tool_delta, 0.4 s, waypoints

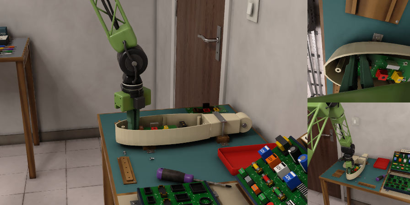R -64 577 1239, 0 100 0, 79 0 61, 8. Base. Camera 1414, 0 36 93, 100 0 0

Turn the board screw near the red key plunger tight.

R503500500500500500504 B500500500
